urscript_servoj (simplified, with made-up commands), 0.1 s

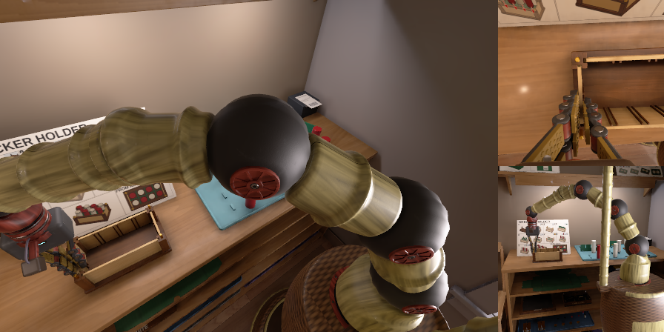R joints -56 32 20 63 0 65 53, 427 598 875, 0 0 -100, 6 -100 0, 4. Torso joints 70. Base. Camera 58 383 1458, 58 -38 -72, -49 -87 7
servoj([-0.9854, 0.5591, 0.3496, 1.1011, 0.0007, 1.1284, 0.9260])
rq_move(248)
set_torso([0.070])
set_base([0.000, 0.000, 0.0000])

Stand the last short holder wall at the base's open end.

servoj([-0.9849, 0.5587, 0.3500, 1.1010, 0.0042, 1.1255, 0.9240])
rq_move(255)
set_base([0.000, 0.000, 0.0002])
